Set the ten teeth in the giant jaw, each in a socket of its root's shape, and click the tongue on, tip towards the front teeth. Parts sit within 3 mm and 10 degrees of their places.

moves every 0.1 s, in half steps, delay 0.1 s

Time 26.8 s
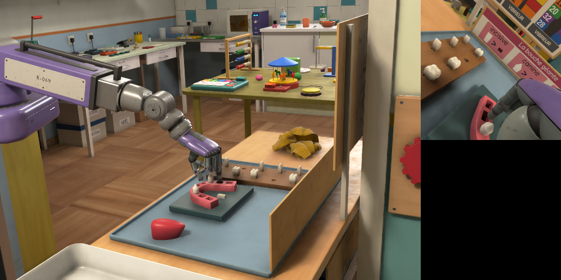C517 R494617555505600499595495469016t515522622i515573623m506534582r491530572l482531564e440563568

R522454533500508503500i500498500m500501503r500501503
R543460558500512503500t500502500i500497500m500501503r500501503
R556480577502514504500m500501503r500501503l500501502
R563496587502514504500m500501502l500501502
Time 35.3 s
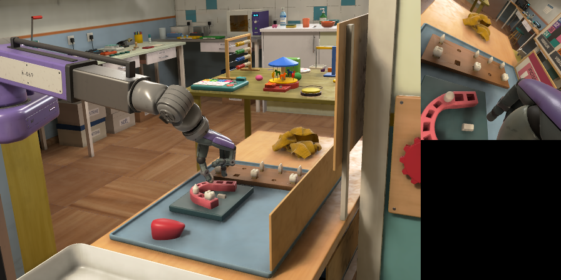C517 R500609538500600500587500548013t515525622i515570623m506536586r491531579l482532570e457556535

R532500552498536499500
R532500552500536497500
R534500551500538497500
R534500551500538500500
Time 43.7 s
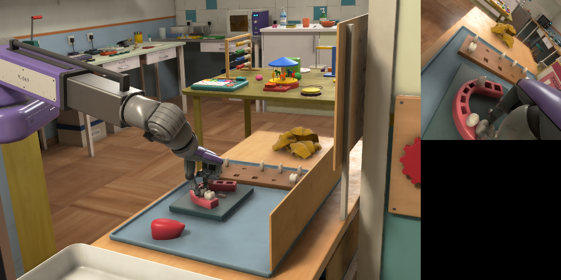C517 R489618532499600500570500572000t515532622i516562622m507533570r492528564l483531557e452563524

R499500502t501512496i501492498
Rt500504499i500497500r500500499
Rt500499500i500499500r500500501
R500500500i500501500r499500500
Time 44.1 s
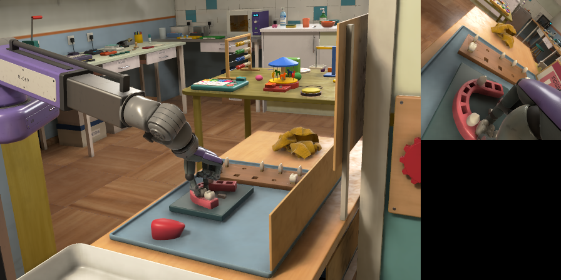C517 R489618532499600500570500572001t515532622i516563622m507533570r492528564l483531557e452563524

Rt500499500r500500499
Ri500501500r500500499
Rt500497499i499503500
Rt500493500i499506501m500500504r500500503l500500503
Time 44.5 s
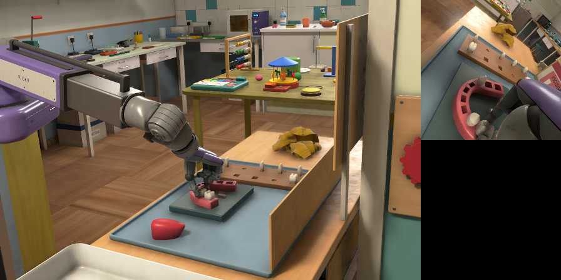C517 R489618532499600500570500572003t515530622i516564622m507533570r492528565l483531557e452563524

Rt501491500i500509501m500501505r499501506l500500505
R499490502t501494500i500507500m500502511l499501510
R499474502m500501506r499503506l499501506
R501460511498508499500m500501504r500502505
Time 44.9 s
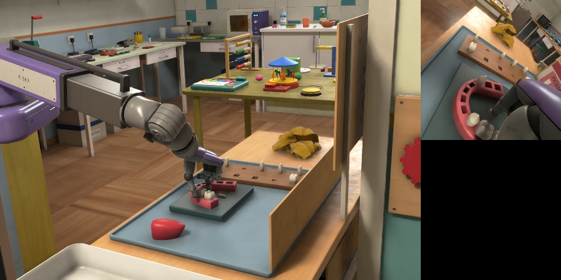C517 R489617533499600500570500572016t515522622i515572623m507534578r492529571l482531563e452561524

R506456531498522499500m499501503r500501503l500501502
R510464552501534498500t500504500i500497500m499502507r500501504l500501506
R515480564501538498500t500505500
R516492572500538500500
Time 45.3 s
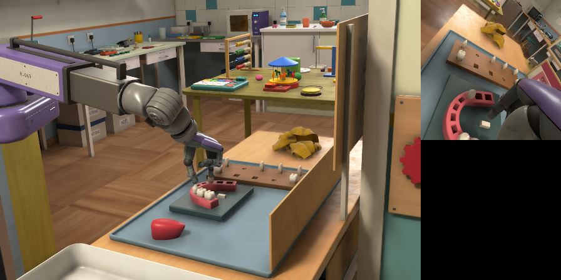C517 R490609540500600500581500559015t516523622i515572623m506535584r491531576l482532568e449556536

R516498575500538500500t500503500i500497500r500500501
R516500572501536498500t500503500i500497500
R516500572501536498500i500497500
R517500574498536499500t499500500i500499500
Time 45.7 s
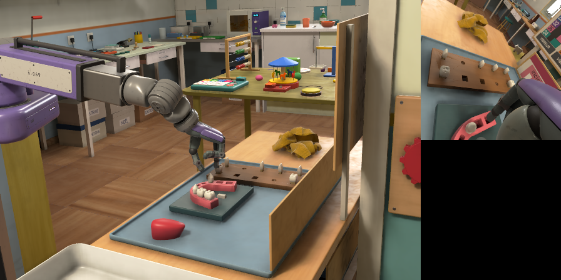C517 R494609555500600500593500536009t516528622i515568623m506536587r491532578l481532570e447556554

R516500575498538499500t500506499i501494499m500500498r500499498l501500499
R517500574501538498500t500501501i500498500m501500500r500500499l501500500
R516500572501536498500t500503499i500496499m500500499
R517500574500536500500t501507498i501492499m500499497r500499496l501499498
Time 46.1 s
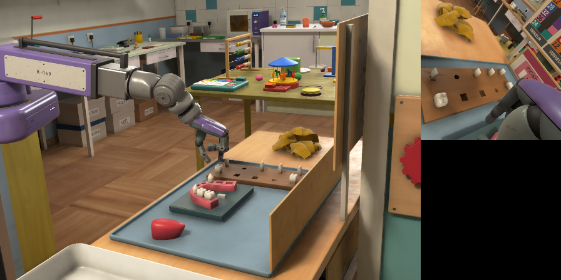C517 R498610570500600500600500509004t515531622i516564622m506536586r491531578l482532570e447556573

R517500574500538500500t500499500i500501500m500500501r500499500l500500501
R516500572501538498500t500503500i500501500m500500501r500500499l500500501
R516500572501538498500t499496502i499505501m500501502r500500501l500501502
R516504572500538500500t499497501i499503500
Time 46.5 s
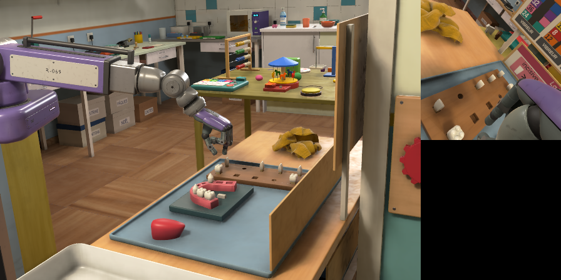C517 R502610585500600500599500483001t516533621i516563622m506536586r491531578l482532570e450556592

R517508571500538500500
R513514560500532500500
R510522542501526498500t500499500
R504522521501516498500
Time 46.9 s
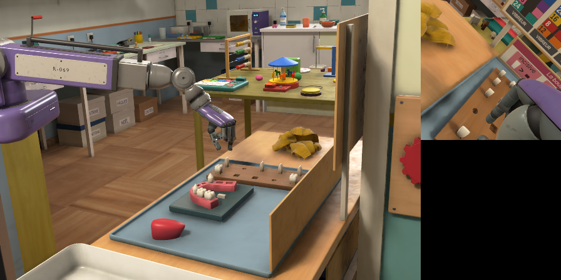C517 R505612599500600499592500460006t515530622i515566623m506537586r492531578l482532570e454559607

hold
R498500499500502500500
hold
hold
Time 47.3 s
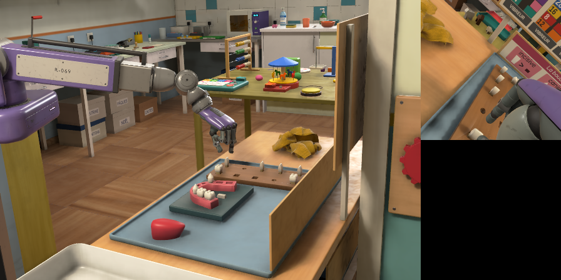C517 R506615600500600500589499455006t515530622i515566623m506537586r492531578l482532570e454560608

hold
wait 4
R500518497
R500534497t500502500i500498500
R500540497t500505500i501495499
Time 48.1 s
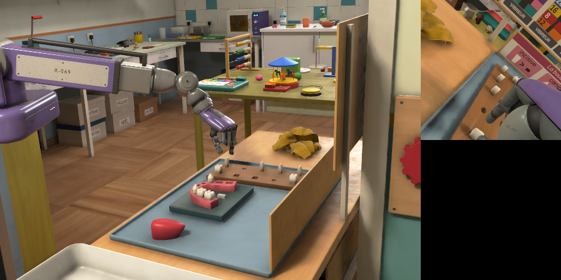C517 R506617600500600500589499455006t515530622i515566623m506537586r492531578l482532570e454561608

R498532499t500505500
R497520497t500505500
R498510499t500504500i499502501
Rt500504500i499504501
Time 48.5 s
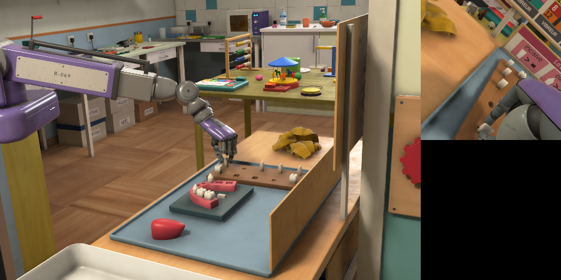C517 R506623600500600500589499455000t515536622i516561622m506537586r492531578l482532570e455567608

R498500499
Rt500502500i500498500
Ri501496499
Ri501495499
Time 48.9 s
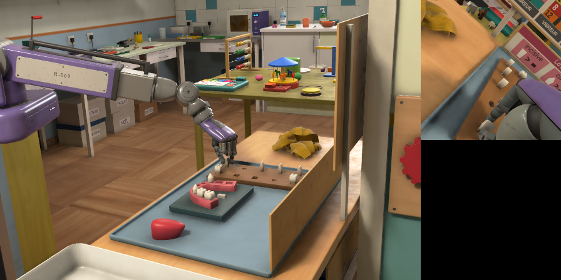C517 R506623600500600500589499455000t515538622i516563622m506537586r492531578l482532570e455567608

Ri500501500
Rt501507497i501496499m500499499r500500499l501500499
Rt501513495i501490498m500498496r500499496l501499496
Rt502515493i502485496l502499496
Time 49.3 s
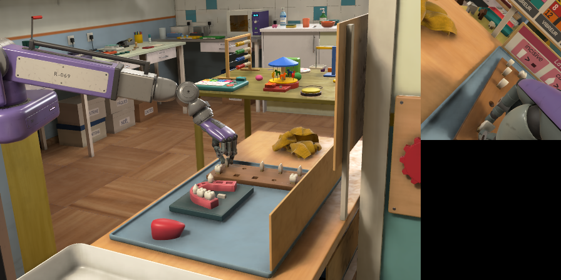C517 R506623600500600500589499455000t515539622i516562622m506536586r492531577l482532569e455567608

Rt501514494m500498496r500499496l502499496
Rm500498496r500499496l502500496
Rm500498496r500499496l501499496
R498496499m500498496r500499496l501499496
R498482499m501499496r500499496l501499496
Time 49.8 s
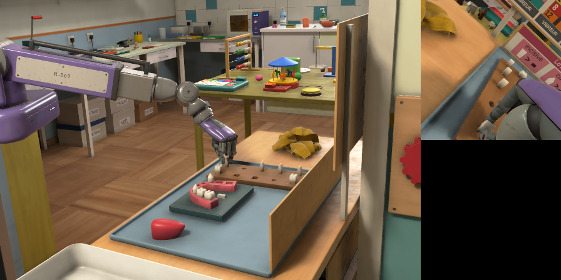C517 R506623600500600500589499455000t515539621i516560622m506534581r492529572l483531563e455567608

R498466499502498501500m501499496r500499496
R495442491502490501500m500499496r500499496l500500498
R491428477500484500500m500499496r500499496l500501498
R479432452500480500500m500499496r500500496
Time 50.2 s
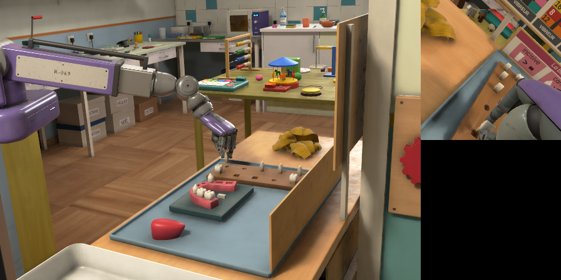C517 R506617600500600500590500457000t515540621i516560622m507533578r492528569l484530559e454562607

R471448428500478500500t502514494m500499496l500501499
R465472410500478500500m500499496r500500497
R461488402500478500500
R460498400500476500500m500500497r500501497
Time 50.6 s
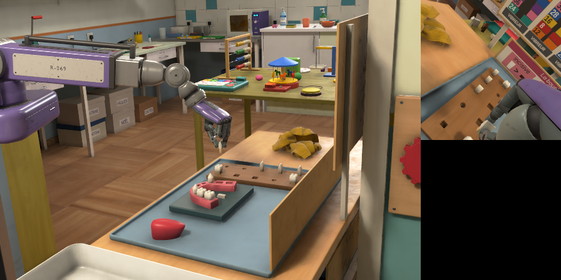C517 R500606584500600500596500473000t515540621i516561622m507532573r492528565l483531557e446553588

R461498402500478500500
R460498400498478499500
R460498400497478500500
R460498400499476502500
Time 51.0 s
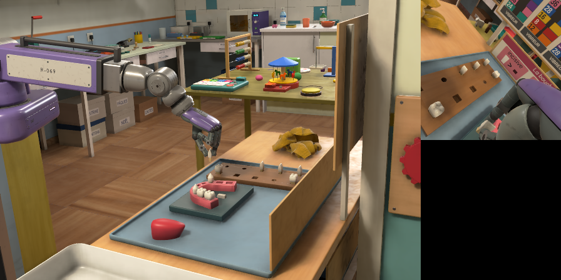C517 R491606564500600500599500489000t515540621i516561622m507532571r492529564l483531557e439553568

R463500403500478500500
R464512411500478500500
R470524426499480502500
R483532458499488502500
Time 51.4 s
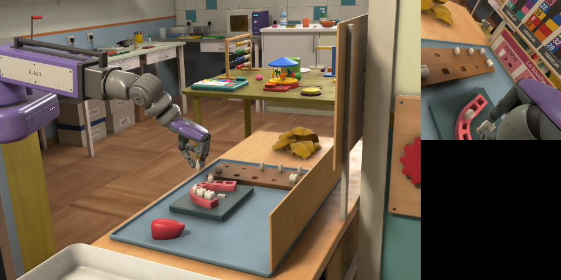C517 R484608545500600500600500505000t515540621i516561622m507532571r492529564l483531557e434555550

R494534482
R498522499
hold
hold
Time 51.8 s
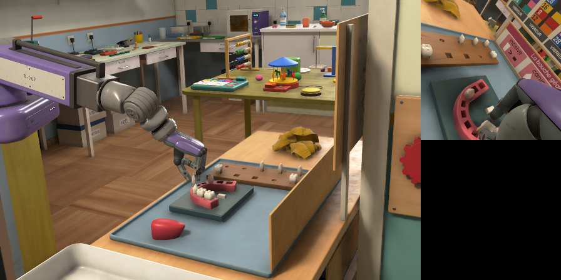C517 R483613541500600500600500508000t515540621i516561622m507532571r492529564l483531557e434559548

R498498499
hold
R500502500
R500506500500498500500
R500508500
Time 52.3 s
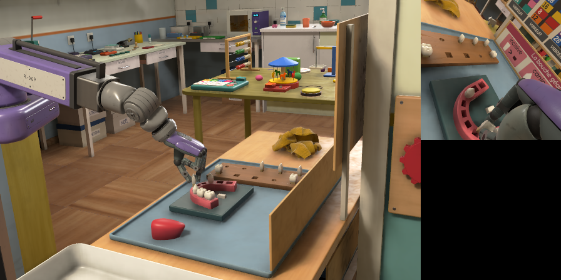C517 R483614541500600500600500509000t515540621i516561622m507532571r492529564l483531557e434559548

R499508502
R499508502
R500508500
R498508499
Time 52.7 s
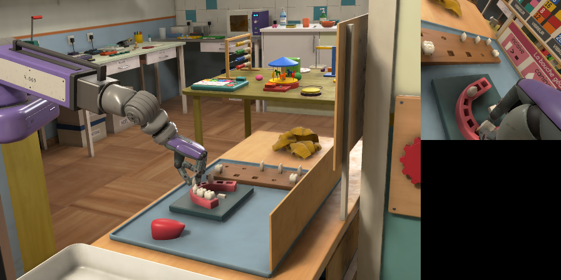C517 R483616541500600500600500509000t515540621i516561622m507532571r492529564l483531557e435561548

R498506499
R498506499
R500506500
R500506500
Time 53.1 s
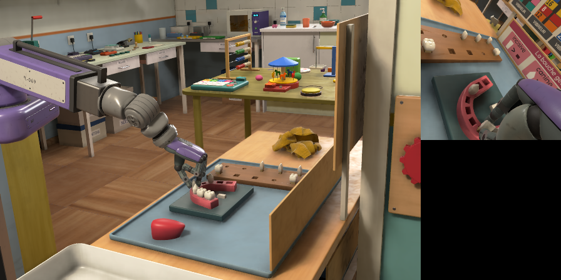C517 R483617541500600500600500509000t515540621i516561622m507532571r492529564l483531557e434562548

hold
hold
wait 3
R499498502
hold
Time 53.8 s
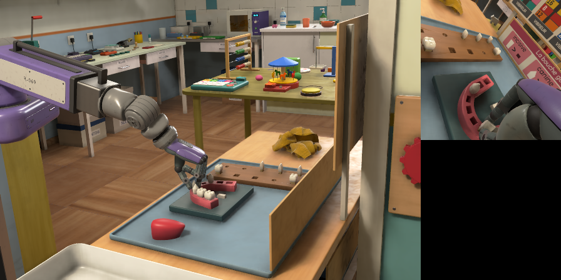C517 R483618541500600500600500509000t515540621i516561622m507532571r492529564l483531557e435562548

hold
R500500500
hold
hold
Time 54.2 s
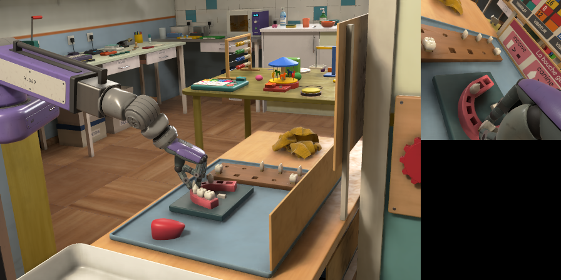C517 R483618541500600500600500509000t515540621i516560622m507532571r492529564l483531557e435562548

R500500500t501507498i501493499r500500499
R500502500t500501500i500501500r500500501l500500501
Rt500499500r499500500l499500500
Ri500501500r500500499l500500499
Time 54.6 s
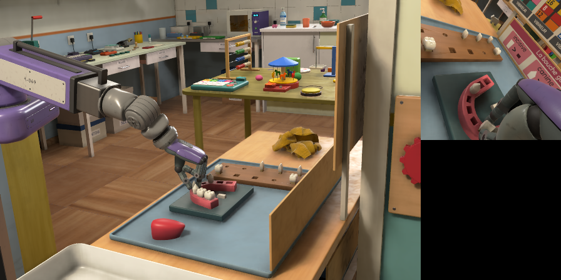C517 R483618541500600500600500509000t515538622i516561622m507532571r493529564l483531557e435563548

Rt500499499i500501500r500500499l501500500
Rl501500500
Rt500495499i499505500m500500501r500500501l500500501
Rt500489500i499508500m500501508r499501507l500499505
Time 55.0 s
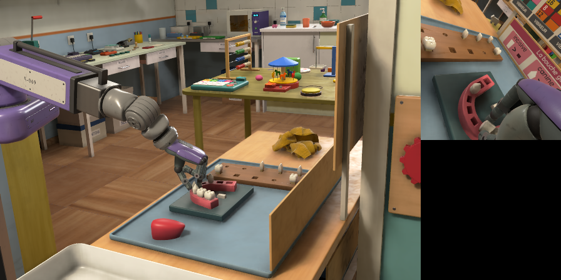C517 R483618541500600500600500509000t515537621i516562622m507532571r492529564l483531556e435563548

Rt500490501m500501506r499501506l500500510
R499486502i500504501m500503511l500500506
R499470502i500500501r500500505l500502508
R516456515500508500500m499502507r500500505
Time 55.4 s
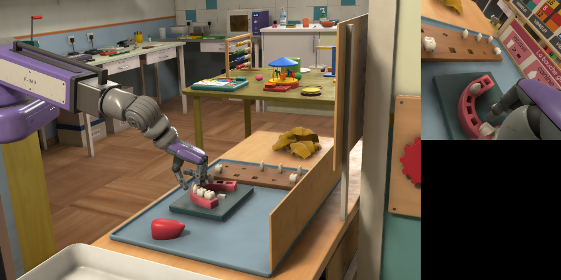C517 R483617542500600500600500509010t515527622i515570623m507534580r492530571l482531563e435561548

R538454536501516498500t500502500m499502505r500502506l500502507
R559466558500522500500t500503500i500496500l500501504
R571484571498524499500t501506499i501493499m500500501r500501501l500500502
R579498577498526499500t500501500i500498500m500500501r499500500l500500501
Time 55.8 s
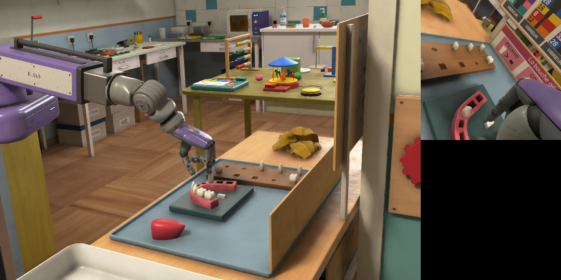C517 R491609550499600500600501498008t515528622i515567623m506536586r492532578l482532570e443555559

R581500578501526498500t500502500i500498500
R579500577501526498500t501506498i501494499m500499498r500499498l501500499
R581500578501526498500t500499500i500501500m500500499r500500499
R579502577501524498500m500500501r500500501l501500501
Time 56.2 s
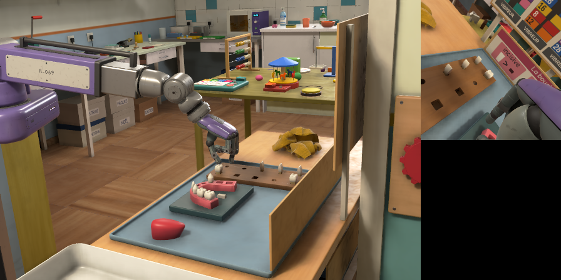C517 R508610566500600500598500479001t516533621i516562622m506536586r491531577l482532570e458556576

R579502577501526498500t499496501i499504501r500500501
R576504572498526499500
R572508569498524499500
R554516551501518498500
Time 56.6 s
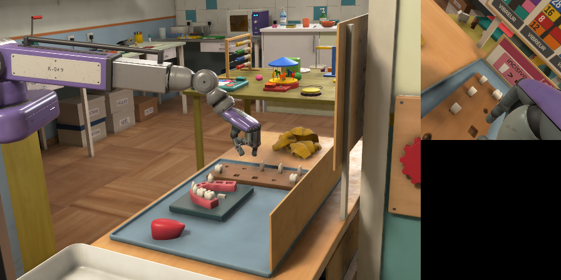C517 R525611581500600499592500462006t515530622i515566623m506536587r491531579l482532571e475557593

R530524532501512498500
R511518514501506498500
R503506503
R498500499
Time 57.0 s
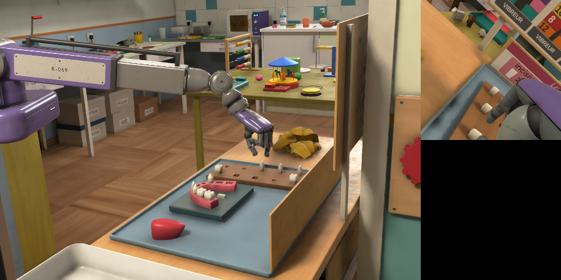C517 R531614588500600500589500455006t515529622i515565623m506536587r491531579l482532571e480560598

hold
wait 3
R497498497
hold
hold
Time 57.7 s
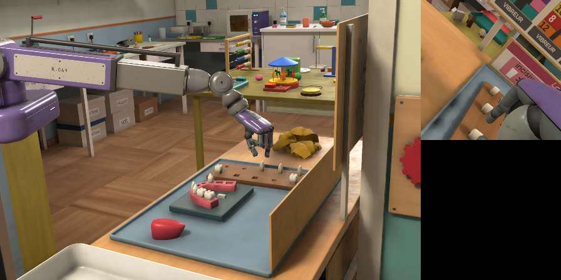C517 R531615587500600500589500455006t515529622i515565623m506536587r491531579l482532571e480561597

hold
R498516499
R498532499t500502500i500498500
R498538499t500505500i501495499
R498530499t500505500
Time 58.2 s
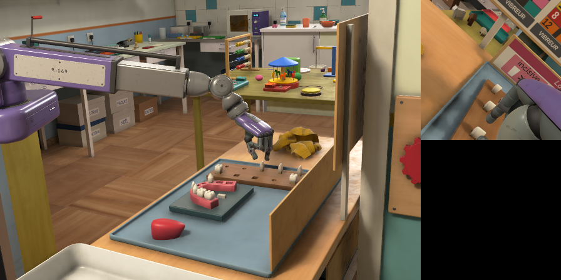C517 R531619587500600500589500455005t515530622i515565623m506536587r491531579l482532571e480565597

R498520499t500505500
R498510499t500504500i500503500
Rt500504500i499504501
Rt500504500i499504501
